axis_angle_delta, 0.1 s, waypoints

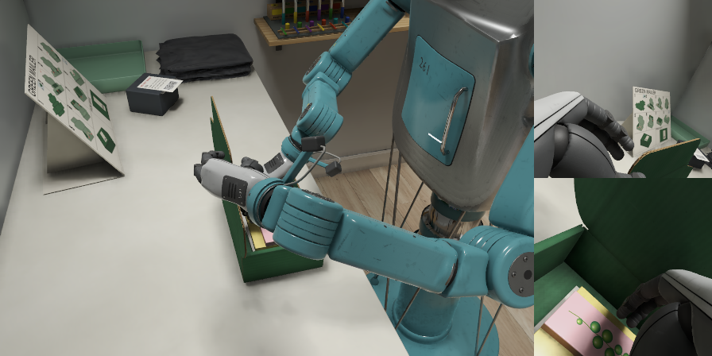R 465 2 57, 0 0 -100, 100 0 0, 59, tips 15 10 125, 21 83 125, 4 84 125. L 551 120 291, -24 -89 -38, -95 30 -9, 26, tips 15 -27 124, 21 -68 125, 4 -68 125. Base. Camera 640 700 722, -19 -76 -62, -97 25 -1

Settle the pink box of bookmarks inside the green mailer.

right position: -2.5 3.7 0.1; rotation: -0.94 0.19 -0.28 0.1; gripper: 5.8; thumb: 0.0 0.0 0.0; index: 0.0 0.0 0.0; middle: 0.0 -0.1 0.0
left position: -0.1 -3.4 -1.0; rotation: -0.17 -0.98 0.14 0.4; gripper: 1.7; thumb: 0.0 -0.5 0.0; index: 0.0 0.5 0.0; middle: 0.0 0.8 0.0
base: 0.1 0.0 0.0
